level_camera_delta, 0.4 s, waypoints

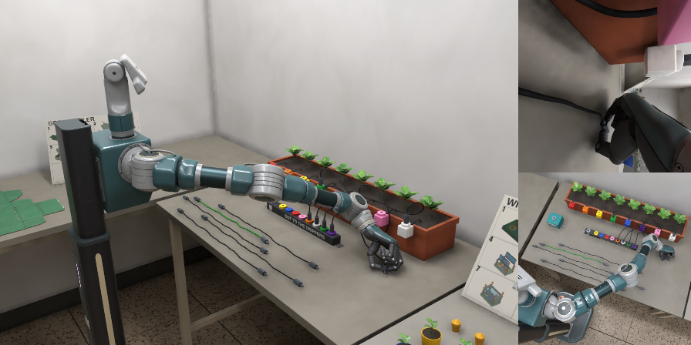R 345 835 1332, -15 75 -65, 97 -2 -24, 6, tips 17 31 106, 18 61 108, 6 43 74, -10 40 66, -21 39 59. Base. Camera 836, -1 35 94, 100 4 0

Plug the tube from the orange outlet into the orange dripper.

R499503499500500501494t502515493i503485492m500500497r500500498l500501498 B500500500
